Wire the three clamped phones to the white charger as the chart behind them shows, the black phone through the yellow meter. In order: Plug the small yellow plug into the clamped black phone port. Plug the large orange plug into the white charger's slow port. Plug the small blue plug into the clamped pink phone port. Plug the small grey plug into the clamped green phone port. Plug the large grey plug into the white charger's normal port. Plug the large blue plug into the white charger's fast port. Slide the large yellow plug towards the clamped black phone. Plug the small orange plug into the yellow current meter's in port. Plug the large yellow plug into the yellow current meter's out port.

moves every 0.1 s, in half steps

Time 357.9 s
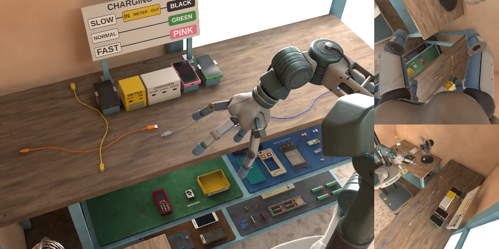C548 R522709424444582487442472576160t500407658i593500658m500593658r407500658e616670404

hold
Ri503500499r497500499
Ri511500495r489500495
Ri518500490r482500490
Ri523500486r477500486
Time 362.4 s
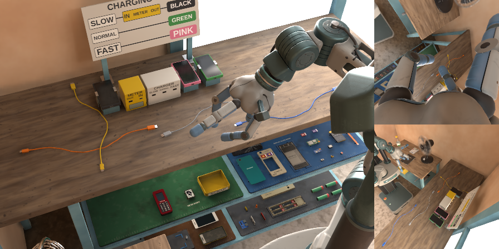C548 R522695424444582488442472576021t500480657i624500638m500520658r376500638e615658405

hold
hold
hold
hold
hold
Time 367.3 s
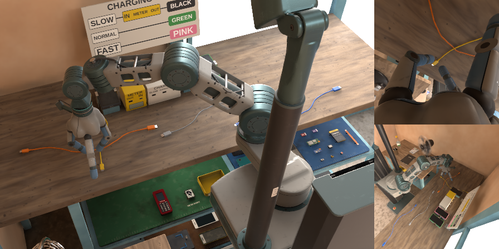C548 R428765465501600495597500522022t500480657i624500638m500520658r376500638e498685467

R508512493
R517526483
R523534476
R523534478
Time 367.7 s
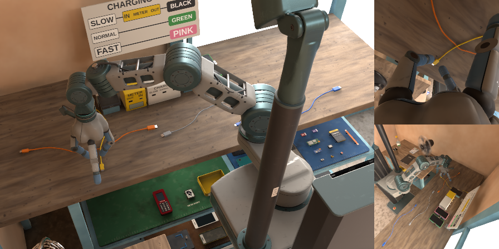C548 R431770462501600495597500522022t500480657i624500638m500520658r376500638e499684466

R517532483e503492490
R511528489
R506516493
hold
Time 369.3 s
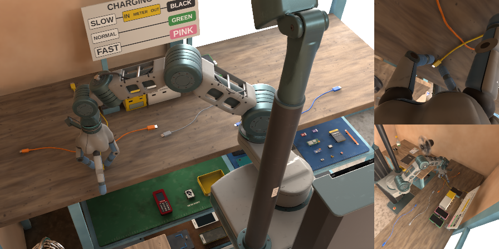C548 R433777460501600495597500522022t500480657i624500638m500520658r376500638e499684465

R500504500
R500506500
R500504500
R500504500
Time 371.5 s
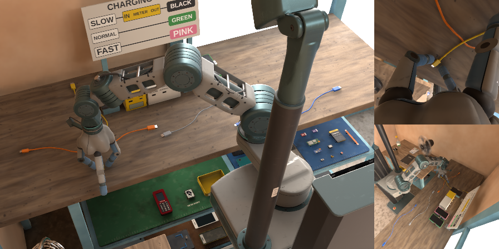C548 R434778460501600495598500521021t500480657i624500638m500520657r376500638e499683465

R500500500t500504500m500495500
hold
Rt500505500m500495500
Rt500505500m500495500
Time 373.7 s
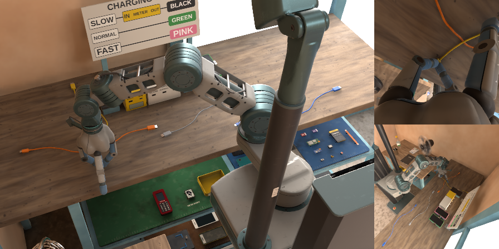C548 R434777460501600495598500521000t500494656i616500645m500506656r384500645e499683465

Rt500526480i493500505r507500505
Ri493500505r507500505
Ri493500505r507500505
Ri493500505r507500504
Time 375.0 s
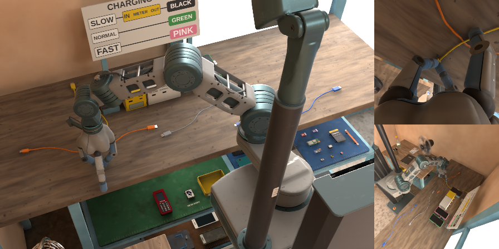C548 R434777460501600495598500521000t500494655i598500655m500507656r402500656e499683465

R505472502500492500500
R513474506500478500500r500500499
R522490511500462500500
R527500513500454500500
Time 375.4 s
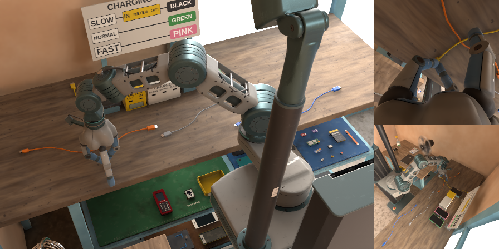C548 R437774461502600495592500540000t500494655i597500656m500506656r403500656e502681465

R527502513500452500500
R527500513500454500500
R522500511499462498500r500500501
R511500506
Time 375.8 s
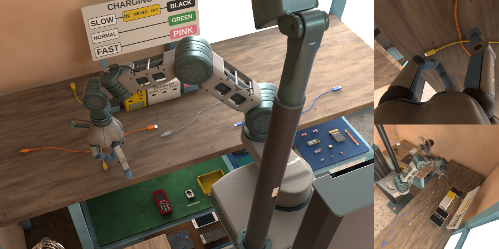C548 R442773464504600496576500565000t500494655i597500656m500506656r402500656e506679467

hold
hold
Rt500522484i495500502m500466471r503500501
R497500499500504500500t500519486m500470474
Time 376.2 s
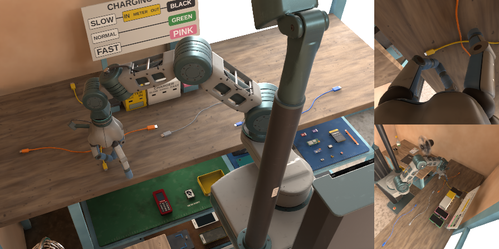C548 R442774464504600496576500565000t500494655i595500657m500506656r404500657e505679467

R486498497500514500500t500508492i506500497m500482485r493500496
R476498494500526500500t500492499i519500490m500504497r481500489
R470498495501532502500t500483502i527500483m500517502r481500489
R470498495501534502500t500484504i521500486m500518504r486500491
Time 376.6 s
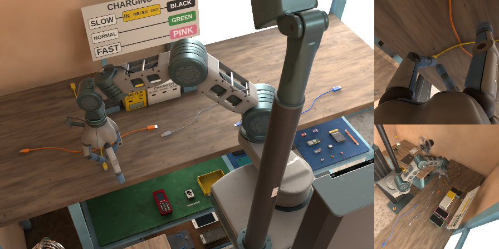C548 R437773463503600495587500550012t500482655i614500646m500514655r388500648e503680466

R473496496501532502500t500490503i513500490m500514504r486500489
R476498494500526500500t500498501i507500494m500505502
R486498497500514500500i503500497
Rt500501500
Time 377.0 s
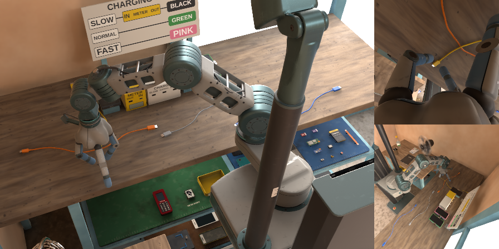C548 R433773462502600495593500536026t500477657i624500638m500523658r377500639e499682465

Rt500501500m500499500
Rt500501500
Rt500501500m500499500
Rm500499500
Rt500501500
Rt500501500m500499500
hold
R507508497500502500500
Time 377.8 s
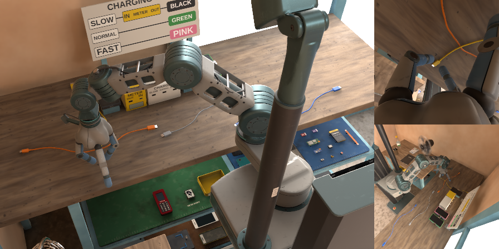C548 R433773462502600495593500536023t500479657i624500638m500521658r376500638e499682465

R518520491
R520526490500502500500
R512524493
R504518499
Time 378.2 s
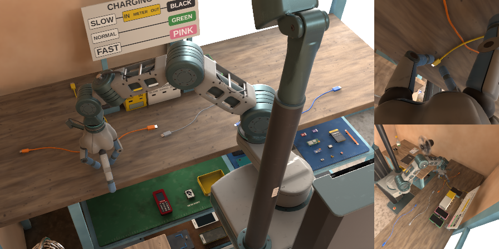C548 R436777460502600495594500535022t500479657i624500638m500521658r376500638e500682465

hold
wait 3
R500500500
R500498500t500505500m500495500
hold
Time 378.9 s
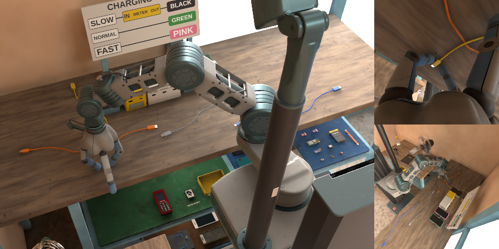C548 R436778460502600495594500535021t500480657i624500638m500520658r376500638e500682465

Rt500505500m500495500
Rt500505500m500495500
Rt500505500m500495500
Rt500505500m500495500
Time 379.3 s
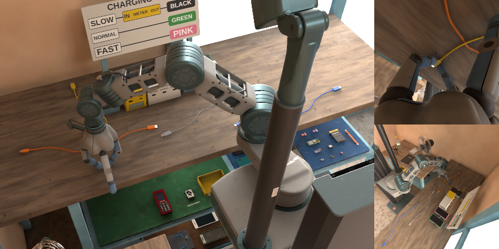C548 R436778460502600495594500535008t500487658i624500638m500514658r376500638e500682465

Rt500501499m500498499
Rt500505497i498500502m500491495r502500502
Rt500506497i496500503m500489495r504500503
Ri496500504m500491496
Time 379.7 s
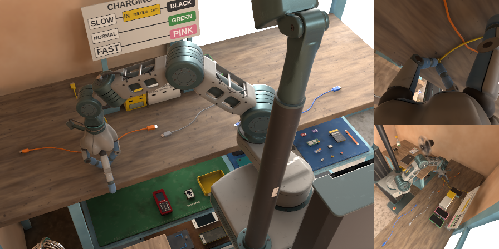C548 R436778460502600495594500535000t500491656i622500640m500507655r379500641e500682465

Rt500504499i496500504r503500503
Rt500504498i496500503m500495497r503500503
Rt500505498i498500502m500494497r504500503
Rt500505497i499500501m500492496r502500502
Rt500502501i506500495m500504502r494500495
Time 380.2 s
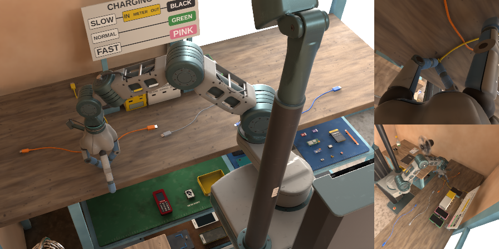C548 R436778460502600495594500535000t500492656i618500643m500507655r383500644e500682465

hold
Rt500502501
Rt500508495i501500499m500485492r499500499
Rt500519487i497500503m500468478r503500503
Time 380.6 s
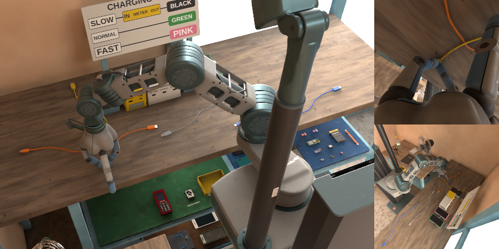C548 R436777460502600495594500535000t500494657i623500639m500509657r377500639e500681465

Rt500526478i493500506m500459464r507500506
Rt500526479m500461465
Rt500526480i493500505r507500505
Ri493500505r507500505
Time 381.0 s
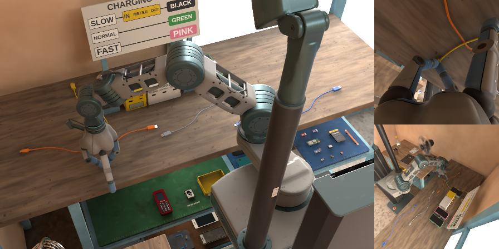C548 R436777460502600495594500535000t500494656i616500645m500507656r384500645e500681465

Ri493500505m500461466r507500505
Ri493500505r507500505
Ri493500505r507500505
Ri493500504r507500504
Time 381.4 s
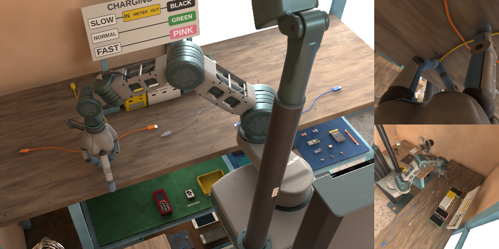C548 R436777460502600495594500535000t500494656i608500651m500507656r392500651e500681465

Ri496500502
Rr502500501
Ri497500501r503500502
Ri496500502r504500502
Ri495500502r503500501
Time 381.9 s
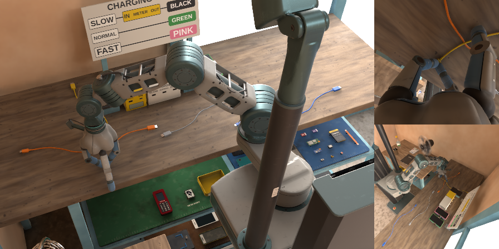C548 R436777460502600495594500535000t500494656i602500654m500507656r398500654e500681465

Ri495500502r501500500
R501502502r502500501
R505488502500498500500r503500501
R513474506500492500500
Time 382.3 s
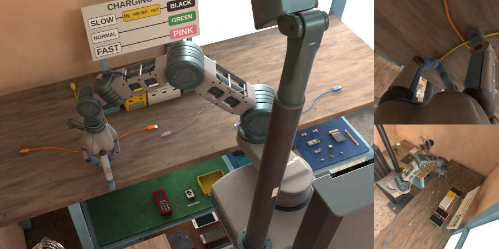C548 R437777460502600495593500535000t500494655i597500656m500507656r401500655e501681465

R534476515500476500500
R554490522500462500500
R562502527500454500500
R559502528500452500500
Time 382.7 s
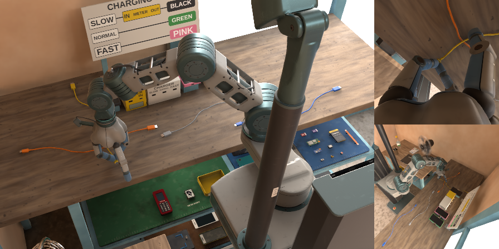C548 R446774464502600496583500556000t500494655i597500656m500507656r403500656e509676467

R552500533500452500500
R544500536499454498500
R540500540499454498500
R538500541499454498500e529498519
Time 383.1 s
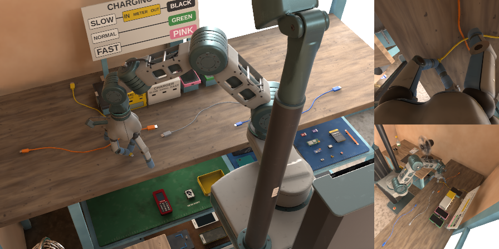C548 R456774472504600497559500581000t500494655i597500656m500507656r403500656e516674471

R538500541500452500500e533498517
R538500541500452500500
R540498542502454499500
R544498545502454499500
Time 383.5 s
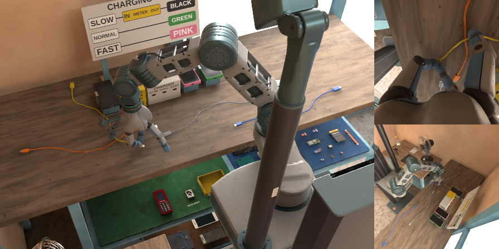C548 R464774481505600499528500596000t500494655i597500656m500507656r403500656e523673474

R546496544500452500500
R546498546499452498500
R543498543499456498500
R540498540500460500500
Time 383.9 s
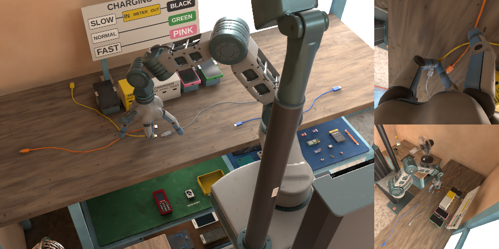C548 R473773490505600500495500600000t500494655i597500656m500507656r403500656e530670477

R534498532500466500500
R524498523502474499500
R513498512
R504500505500496500500
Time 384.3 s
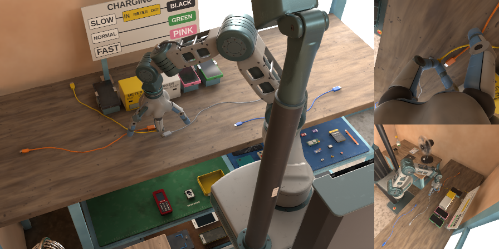C548 R478773495505600502476499597000t500494655i597500656m500507656r403500656e534669478

hold
hold
hold
R488500509500510500500
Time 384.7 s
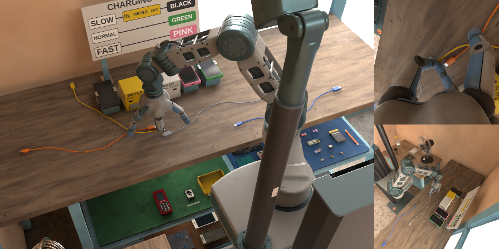C548 R478773495505600501476500597000t500494655i597500656m500507656r403500656e534669479

R476500520499520498500
R468502528499526498500
R470504527500526500500
R480508521501518502500
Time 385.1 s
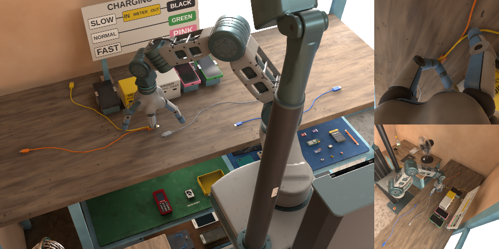C548 R473774500506600500492500600000t500494655i597500656m500507656r403500656e529672481

R489512511500510500500
R495508504
R498504501t500525481i501500500m500462466
Rt500517487i507500497m500471477r493500497
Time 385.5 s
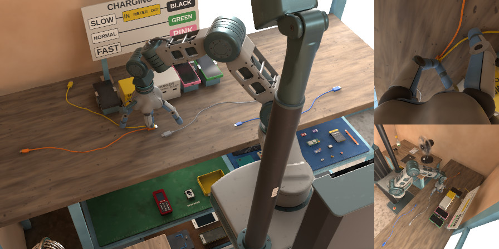C548 R471775502506600500497501600000t500494655i597500656m500507656r403500656e527674482

R498502501t500501497i515500492m500492493r482500490
R496504501t500489502i520500488m500509501r479500487
R496504500t500489502i514500490m500512502r483500488
R498506501t500490503i513500490m500511503r488500490
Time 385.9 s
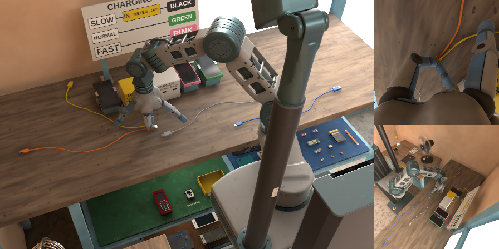C548 R471776502506600500496501600007t500486656i615500646m500512656r383500644e526674483

R498508501i509500492
R500506500r496500496
R500504500i503500497
Rr499500499
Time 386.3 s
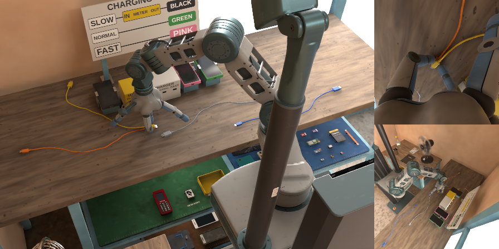C548 R470777502506600500496500600017t500481658i624500638m500518657r377500638e525675483

hold
hold
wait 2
R499502498500496500500
R497502499500492500500t500505500m500495500
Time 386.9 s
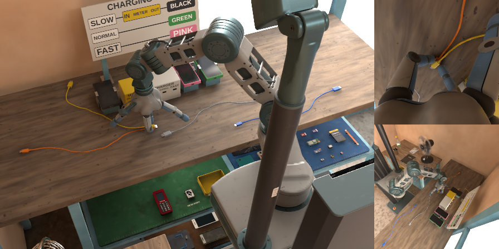C548 R470777502506600500495501600017t500482658i624500638m500518657r376500638e525675483

hold
Rt500506500m500495500
Rt500502500m500499500
Rt500504498i498500502m500495498r501500501
Ri496500504m500495497r503500503
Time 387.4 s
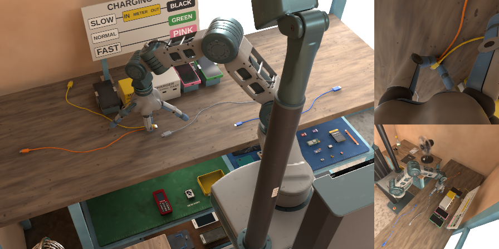C548 R470777502506600500493500600010t500486658i624500638m500515658r376500638e525675483

Rt500505498i495500504m500493497r504500504
Ri493500505r505500504
Ri494500505r506500505
Rt500504498i495500504r507500505
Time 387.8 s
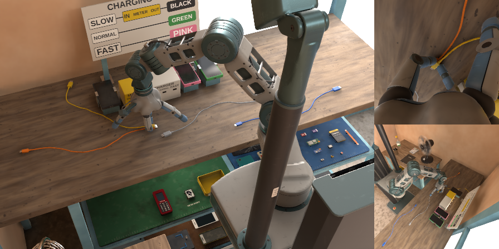C548 R470777502506600500493500600009t500487658i617500644m500514658r381500643e525675483

hold
Ri496500503r505500504
R500492500
R500476500i497500502m500493497r503500503
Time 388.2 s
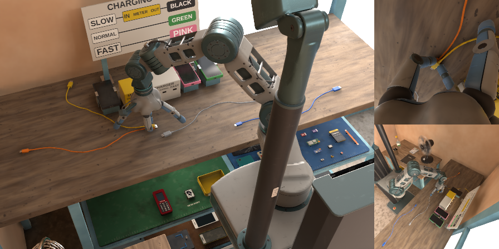C548 R470777502506600500493500600008t500487658i613500647m500514658r387500647e525675483

R491462499501490497500i497500502r503500502
R477458496502472495500r501500501
R464462495503460490500r499500499
R459466495504454488500r499500499
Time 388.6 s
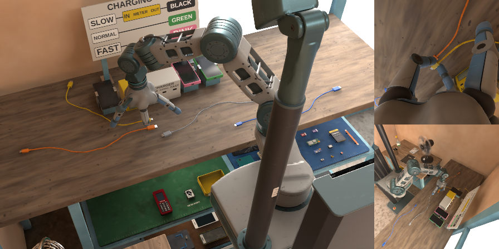C548 R466769501509600502476500597008t500487658i610500649m500514658r389500649e523674480

R460468497506452487500
R460470501506452489500
R461472509507452491500r502500501
R464472518507452491500
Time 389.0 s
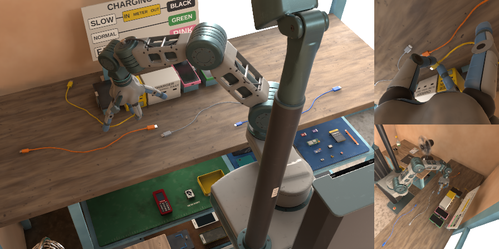C548 R458763502514599510445500583008t500487658i610500649m500514658r389500648e513675476

R465470527509452490500
R465472531510452492500
R466472533512452493500
R468472534512452493500
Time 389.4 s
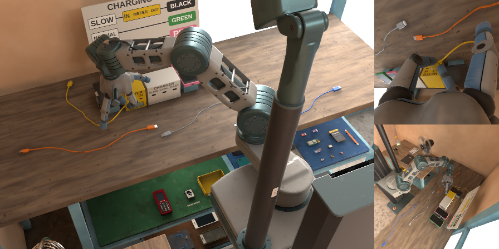C548 R451756508514597520420499560008t500487658i610500649m500514658r391500649e504676472

R477480539510458494500
R490494551509470494500
R507506555505484496500
R511510545504492499500
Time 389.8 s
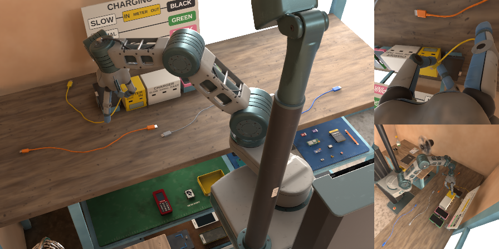C548 R448754518513595527408501540008t500487658i610500649m500514658r391500649e500677472

R509508529
hold
hold
hold
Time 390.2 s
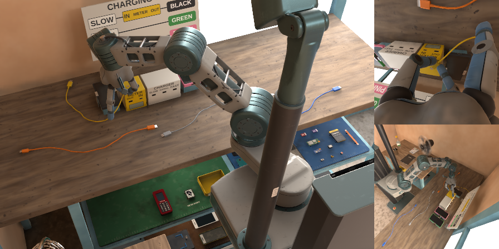C548 R449755521512595529408500538008t500487658i610500649m500514658r391500649e501677474

hold
hold
R499504503500502500500
R497508503498502501500
R497510503t500503499i501500499r499500499
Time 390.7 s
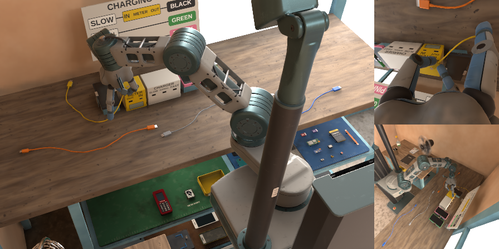C548 R449756522512595528408500539008t500487658i610500649m500514658r391500649e500678474

R499508503r498500499
R500506500i502500499m500494497
R500506500i502500499r498500499
R500506500
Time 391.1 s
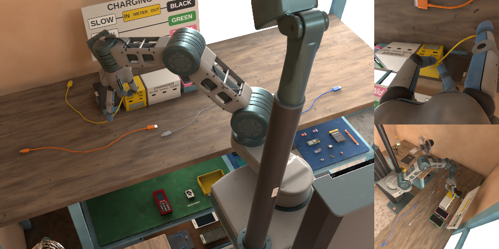C548 R449758522512595528408500539008t500486658i612500648m500514658r388500648e500678475

R500508500
Rt500504498r499500499
R502510499i501500499m500496498
hold
